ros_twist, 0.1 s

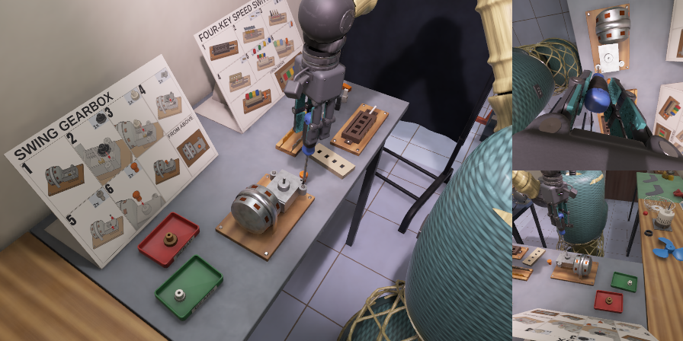R 461 78 254, 0 -1 -100, 92 -40 0, 31. Camera 190 639 761, 41 -56 -72, -81 -59 0

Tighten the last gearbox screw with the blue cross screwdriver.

twist: {linear: {x: -0.002, y: -0.005, z: -0.002}, angular: {x: 0.02, y: 0.04, z: 2.20}}
gripper: {position: 0.000}
